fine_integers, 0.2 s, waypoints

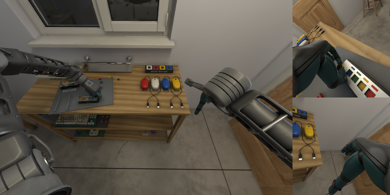R 578 39 236, 0 0 -100, 100 0 0, 96, tips 15 -12 123, 21 106 124, 4 106 125, -13 107 122. L 341 605 27, 0 0 -100, -40 92 0, 5, tips 18 -32 107, 19 -59 108, 6 -45 63, -10 -43 55. Camera 216 49 626, 46 40 -80, 66 -76 0
57825,3926,23596,22208,22216,-5,9600,1494,-1202,12307,2111,10564,12424,395,10633,12533,-1255,10668,12163,34052,60519,2698,-6387,30728,-9,489,1822,-3217,10678,1923,-5913,10813,639,-4499,6286,-1004,-4282,5549

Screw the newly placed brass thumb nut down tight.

57815,3938,23598,22207,22229,-1,9600,1492,-1200,12307,2112,10562,12425,393,10631,12533,-1256,10666,12164,33896,60521,2798,1239,31438,-87,0,1803,-3683,10362,2009,-5222,10435,641,-4471,6298,-1001,-4251,5582
